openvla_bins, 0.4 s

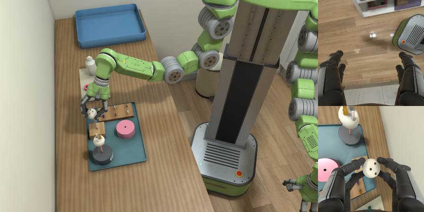R -287 32 1220, -34 84 43, -93 -24 -27, 26, tips 19 -20 146, 18 22 146, -18 21 147, -18 -22 146. L 527 365 1092, -5 66 75, -5 -75 66, 126, tips 18 74 147, 18 -74 147, -18 -74 147, -18 74 147. Base. Camera 1106, 0 -65 -76

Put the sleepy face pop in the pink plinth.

131 117 114 128 127 127 22 128 128 128 128 128 128 128 128 128 128 128 128 128 128 128 128 128 128 255 128 128 128 128 128 128 128 128 128 128 128 128 128 128 128
